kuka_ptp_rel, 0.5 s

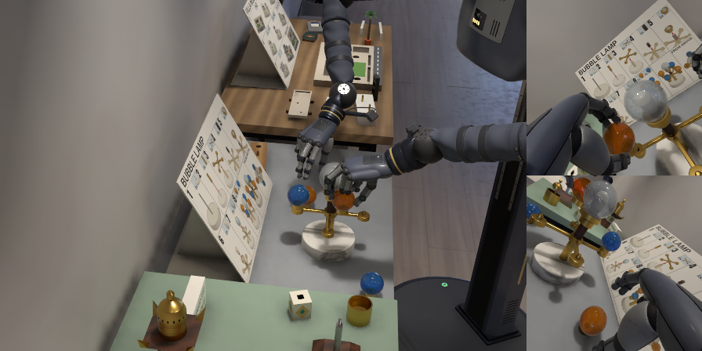R joints 62 44 -115 101 -29 -32 107, 497 -104 898, 28 19 -94, 77 54 34, 84, tips 15 -3 125, 24 96 125, 6 96 126, -10 40 66, -21 39 59. L joints 69 54 -105 110 3 -32 81, 540 150 995, 27 -15 -95, -84 45 -31, 43, tips 15 -17 124, 24 -75 125, 5 -75 125, -10 -43 56, -22 -42 51. Torso joints 864. Camera 1175 1264 1864, -31 -78 -54, -93 36 2

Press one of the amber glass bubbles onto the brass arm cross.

R: PTP_REL {A1 -0.04, A2 -0.03, A3 0.04, A4 -0.14, A5 -0.05, A6 0.12, A7 0.07}
R: GRIP(84.3)
L: PTP_REL {A1 -3.17, A2 -4.39, A3 1.67, A4 -8.14, A5 -2.41, A6 2.68, A7 1.76}
L: GRIP(27.8)
